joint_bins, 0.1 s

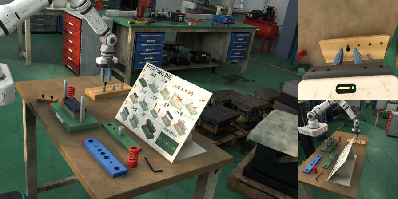R joints -12 51 86 0 43 90, 658 133 83, 0 0 -100, 98 20 0, 31. Torso joints 608. Base. Camera 40 -1427 652, 47 80 -37, 88 -46 11

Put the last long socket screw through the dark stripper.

128 130 128 128 126 128 71 128 128 128 128
